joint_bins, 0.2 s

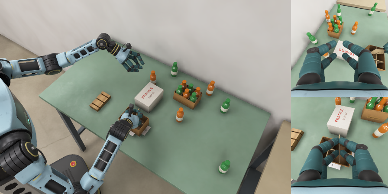R joints 16 35 -13 112 -127 66 -104, 560 -175 131, 60 49 -63, 63 -78 0, 0, tips 19 -7 131, 19 6 131, -19 8 132, -19 -8 132. L joints 59 8 -30 64 -125 64 -115, 703 13 229, 53 -63 -57, -76 -64 0, 14, tips 19 15 131, 19 -15 131, -19 -15 131, -19 15 131. Torso joints 743. Base. Camera 283 -731 1141, 30 50 -81, 84 -54 -2

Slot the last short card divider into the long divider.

119 118 126 140 89 129 162 0 128 128 128 128 128 128 128 128 128 128 128 128 128 128 128 128 128 128 128 30 128 128 128 128 128 128 128 128 128 128 128 128 128 128 128 128
